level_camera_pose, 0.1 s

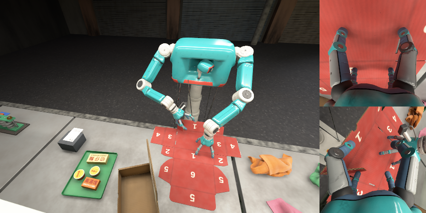R 187 729 727, 67 71 -22, -30 -1 -95, 100, tips 0 -57 123, 57 0 123, 0 57 123, -56 0 123. L 294 826 578, 0 100 0, 85 0 52, 126, tips 0 73 123, 73 0 123, 0 -73 123, -73 0 123. Base. Camera 1619, -1 62 78, 100 1 0
R547682432567571478470499405100t500500500i500500500m500500500r500500500 L574707395500600500585500552126t500500500i500500500m500500500r500500500 B500500500

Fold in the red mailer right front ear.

R543682430567571477468499405100 L574709395500600501586499552117t500496502i497500501m500508503r510500503
